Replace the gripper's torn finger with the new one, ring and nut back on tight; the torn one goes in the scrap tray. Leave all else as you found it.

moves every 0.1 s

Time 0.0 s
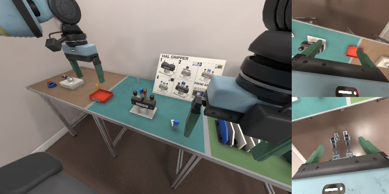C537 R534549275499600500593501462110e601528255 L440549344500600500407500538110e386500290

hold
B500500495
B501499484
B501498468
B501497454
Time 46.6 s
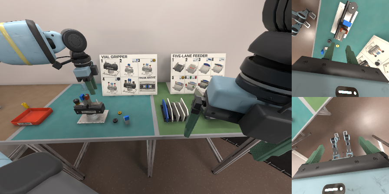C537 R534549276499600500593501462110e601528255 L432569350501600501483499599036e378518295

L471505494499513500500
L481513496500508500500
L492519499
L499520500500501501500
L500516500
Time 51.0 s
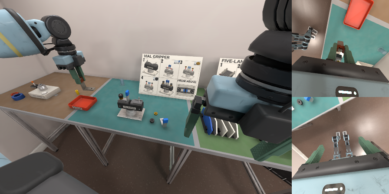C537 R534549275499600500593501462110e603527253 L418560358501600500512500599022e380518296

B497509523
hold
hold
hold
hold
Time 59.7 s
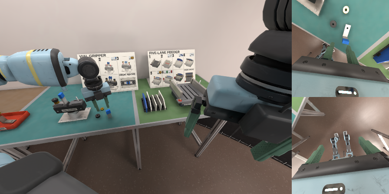C537 R534549275499600500593501462110e601528255 L442591343500600500585500553038e380524300

L507501510500502500500
L504503506
L502504502
L500503500
hold
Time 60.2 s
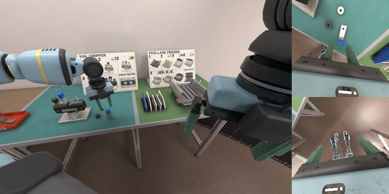C537 R534549275499600500593501462110e601527255 L444592347500600500586500552038e383524302

hold
hold
hold
L502507501
L503515501
L502519500
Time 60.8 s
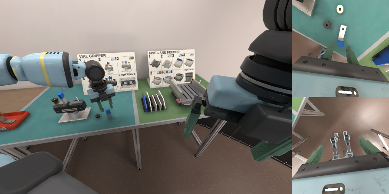C537 R534549275499600500593501462110e601527255 L445597347500600500586500552038e384524303

L501520500
L500517500
L500512500
L500506500
L500503500
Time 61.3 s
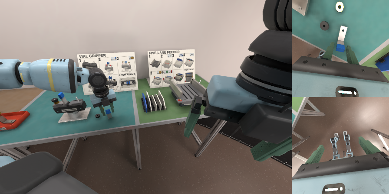C537 R534549275499600500593501462110e601527255 L445603347500600500586500552038e385526304

hold
hold
L500500500500500500462
hold
hold
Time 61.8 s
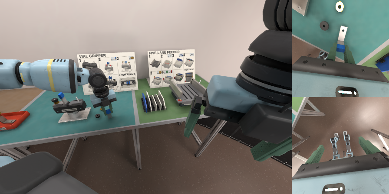C537 R534549275499600500593501462110e601527255 L445604347500600500586500552023e385527305

hold
hold
hold
L500493500
L500484500
L500475500
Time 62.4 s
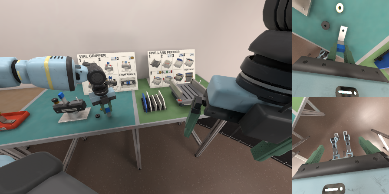C537 R534549275499600500593501462110e601527255 L445599347500600500586500552022e385526304

L500470500500498500500
L499470500500488500500
L498473500500476500500
L497474500500463501500e498492495
L495474500499454501500
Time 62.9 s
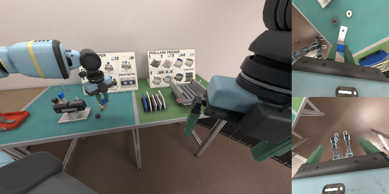C537 R534549275499600500593501462110e601527255 L444583347500600500555500583022e383520301

L492474500500450500500
L490474500500449500500
L488475500500449500500
L486476500500449500500
L483478499500449500500e492497491
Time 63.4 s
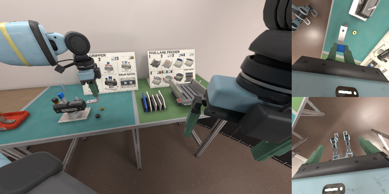C537 R533549275499600500593501462110e601527255 L438569347500600500462500592022e381515296

L481480499499449500500
L479482500499449500500
L477483500500449501500
L476485500500449501500
L476488500500449500500
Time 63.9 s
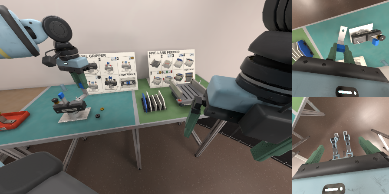C537 R534549275499600500593501462110e601528255 L425560347500600500402500520022e375514290

L475490500500449500500e490505491
L473491500500449500500
L473493500499449500500
L473495500499449501500
L472497500500449501500
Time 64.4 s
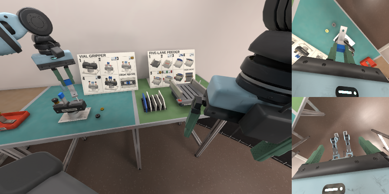C537 R534549275499600500593501462110e601528255 L411556347500600500429500430022e370517284

L472499499500449501500
L473502500500449500500
L476505500500450500500e491514494
L481508500500459501500e492516496
L487511500500470501500e494514498
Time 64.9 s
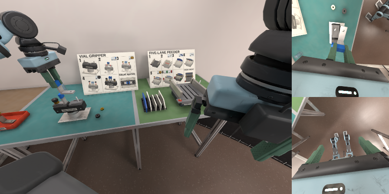C537 R534549275499600500593501462110e601528255 L398559347500600500508500400022e364524281

L494517500500483500500e495512498
L499523500
L500518500
L500510500
L500504500
